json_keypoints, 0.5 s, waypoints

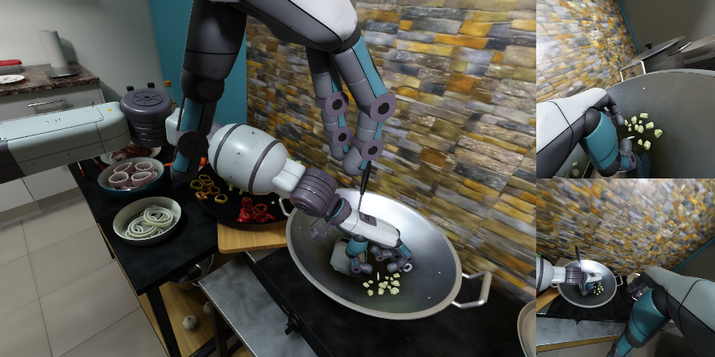R 692 -49 449, 0 0 -100, 100 0 0, 119, tips 21 -14 152, 30 130 154, 6 130 155. L 1002 77 37, 24 -21 -95, -90 32 -30, 16, tips 24 -33 133, 26 -83 135, 9 -54 92. Camera 639 -245 563, 21 80 -57, 97 -23 3
{"right": {"points": [691.6, -49.3, 569.1, 622.1, -49.3, 449.1, 761.1, -49.3, 449.1], "thumb": [21.3, -13.5, 151.9], "index": [30.0, 129.6, 153.6], "middle": [5.7, 130.2, 154.5]}, "left": {"points": [973.5, 102.8, 150.8, 986.0, 83.2, 31.7, 1018.1, 71.7, 42.3], "thumb": [24.0, -32.7, 133.3], "index": [25.8, -83.4, 134.9], "middle": [8.8, -54.2, 92.5]}}

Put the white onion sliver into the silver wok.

{"right": {"points": [691.7, -49.4, 569.1, 622.2, -49.6, 449.1, 761.2, -49.5, 449.1]}, "left": {"points": [944.1, 113.4, 261.0, 956.6, 93.8, 141.9, 988.8, 82.2, 152.6], "thumb": [24.0, -32.5, 133.3], "index": [25.3, -82.9, 134.8], "middle": [8.8, -54.2, 92.6]}}
